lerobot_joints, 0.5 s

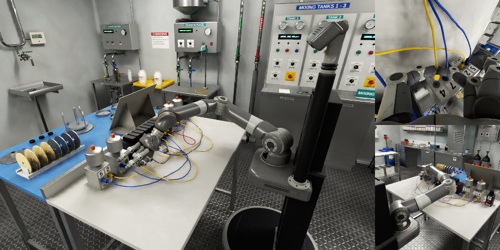R joints 25 75 95 96 -99 62 -26, 660 396 49, 30 58 -75, 1 79 61, 0, tips 0 -15 158, 30 110 168, 0 9 160, -30 109 168. Torso joints 598. Base. Camera 48 1048 668, 41 -81 -42, -90 -45 -2
{"j1.pos": 25.4, "j2.pos": 75.2, "j3.pos": 94.8, "j4.pos": 95.7, "j5.pos": -98.7, "j6.pos": 61.6, "j7.pos": -26.2, "grip.pos": 0, "thumb_x.pos": 0.0, "thumb_y.pos": -14.6, "thumb_z.pos": 157.6, "index_x.pos": 30.3, "index_y.pos": 109.7, "index_z.pos": 168.1, "middle_x.pos": 0.0, "middle_y.pos": 9.1, "middle_z.pos": 160.1, "ring_x.pos": -30.3, "ring_y.pos": 109.3, "ring_z.pos": 168.1, "t1.pos": 597.8, "forward.pos": 0.0, "left.pos": 0.0, "turn_left.pos": 0.0}

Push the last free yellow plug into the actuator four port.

{"j1.pos": 23.7, "j2.pos": 75.3, "j3.pos": 94.0, "j4.pos": 90.9, "j5.pos": -96.9, "j6.pos": 62.1, "j7.pos": -29.4, "grip.pos": 0, "thumb_x.pos": 0.0, "thumb_y.pos": -12.4, "thumb_z.pos": 156.7, "index_x.pos": 30.3, "index_y.pos": 109.0, "index_z.pos": 168.6, "middle_x.pos": 0.0, "middle_y.pos": 4.7, "middle_z.pos": 157.6, "ring_x.pos": -30.3, "ring_y.pos": 109.3, "ring_z.pos": 168.3, "t1.pos": 597.8, "forward.pos": 0.0, "left.pos": 0.0, "turn_left.pos": 0.0}
